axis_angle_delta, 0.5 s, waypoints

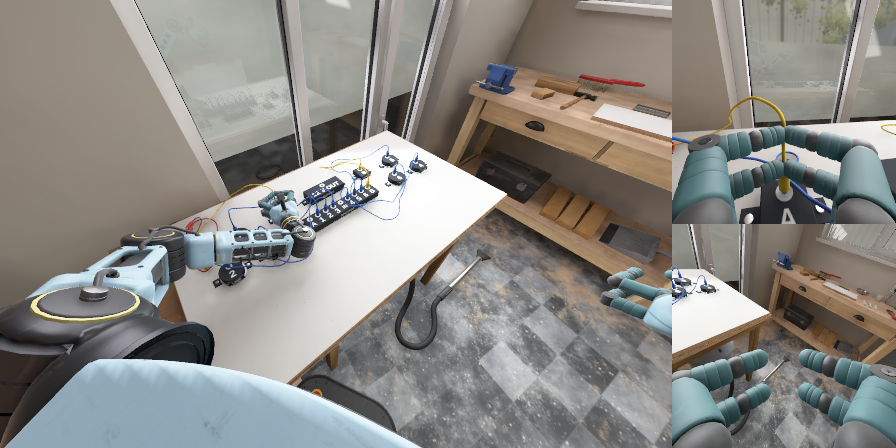R 490 -396 233, 93 0 -36, 11 -96 27, 25, tips 19 -21 109, 19 21 109, -19 21 109, -19 -21 109. L 542 421 93, 61 79 -4, 80 -61 0, 0, tips 19 5 109, 19 -5 108, -19 -6 108, -19 6 109. Base. Head 22 50. Camera 120 25 591, 60 25 -76, 38 -92 0

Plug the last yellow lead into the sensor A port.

right position: 0.0 0.0 0.0; rotation: -0.65 0.76 0.01 0.1; thumb: 0.0 0.0 0.0; index: 0.0 0.0 0.0; middle: 0.0 0.0 0.0; ring: 0.0 0.0 0.0
left position: -0.1 -0.1 -1.5; rotation: -0.44 0.88 -0.20 0.6; thumb: 0.0 -1.3 -1.2; index: 0.0 1.9 -1.8; middle: 0.0 1.7 -1.7; ring: 0.0 -1.7 -1.8
base: 0.0 0.0 0.0
